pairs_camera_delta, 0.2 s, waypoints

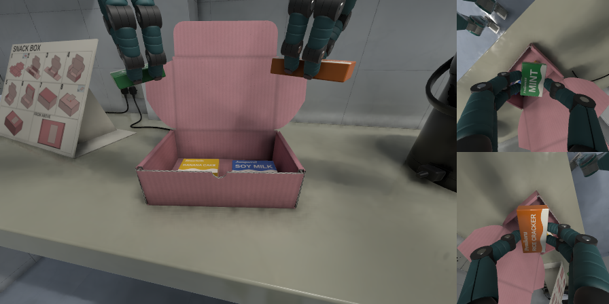R 98 -110 206, -15 79 59, -62 39 -68, 36, tips 0 -26 145, 12 28 146, -12 27 147. L -111 -106 212, 6 83 56, -61 -41 67, 33, tips 0 25 145, 12 -25 146, -12 -26 146. Base. Head 0 27. Camera 215, 0 -89 -46

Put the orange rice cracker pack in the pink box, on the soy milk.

R: position x=-19 y=+16 z=+36 rotation rx=-1.0 ry=-12.3 rz=-7.8 grip=-15 thumb thumb_x=+0 thumb_y=+13 thumb_z=-4 index index_x=+0 index_y=-9 index_z=-2 middle middle_x=+0 middle_y=-14 middle_z=-4 | L: position x=+18 y=+16 z=+38 rotation rx=-2.6 ry=+11.7 rz=+8.9 grip=-15 thumb thumb_x=+0 thumb_y=-11 thumb_z=-3 index index_x=+0 index_y=+8 index_z=-2 middle middle_x=+0 middle_y=+9 middle_z=-2 | base forward=+0 left=+0 turn_left=+0.0
